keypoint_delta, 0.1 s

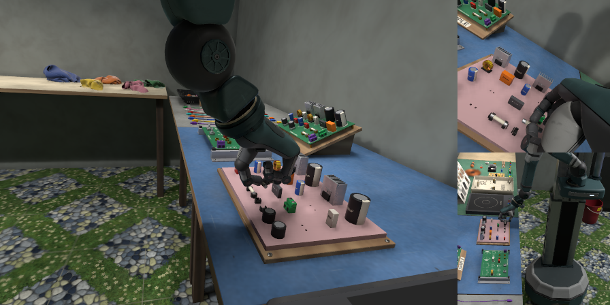R 72 191 390, -2 97 23, 97 -3 23, 0, tips 17 37 106, 19 53 108, 6 43 68. Base. Camera 1044, 3 33 94, 100 -8 0

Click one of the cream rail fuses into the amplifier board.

R505473505494499500494500499t500502499i500498499m500500499
